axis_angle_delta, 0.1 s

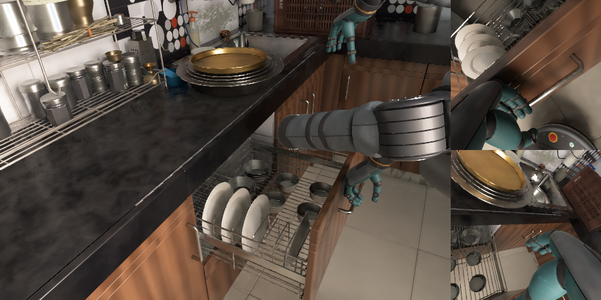R 529 21 1025, 0 0 -100, 100 0 0, 96, tips 15 -12 123, 21 106 124, 4 106 125, -13 107 122, -28 104 102. L 307 21 675, -24 -24 -94, -67 -66 34, 24, tips 15 -27 124, 21 -66 125, 4 -66 126, -12 -67 122, -28 -69 110. Camera -300 543 1318, 82 -17 -54, -24 -97 -6

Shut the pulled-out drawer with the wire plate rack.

right position: 0.0 0.2 0.0; rotation: -0.88 -0.38 0.26 0.1
left position: 3.9 4.0 -0.1; rotation: 0.69 -0.72 0.00 7.4; gripper: 2.4; thumb: 0.0 0.1 -0.1; middle: -0.1 0.0 0.0; ring: 0.0 0.0 0.0; little: 0.0 0.0 0.0
